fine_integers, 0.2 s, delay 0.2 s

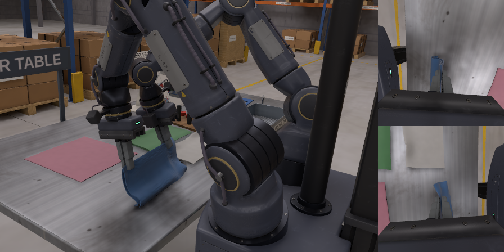R 403 -41 98, -21 -25 -95, -97 -4 22, 4. L 395 135 98, -22 -1 -97, 97 4 -23, 4. Base. Camera -159 743 491, 50 -80 -33, -84 -54 5
40306,-4133,9770,20556,-19144,316,442,39477,13458,9783,-20584,-21476,2452,420,0,0,0

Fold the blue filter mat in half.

42673,-4038,7747,20122,-18492,-721,235,41926,13545,7794,-20000,-20865,3498,0,-2,-11,0
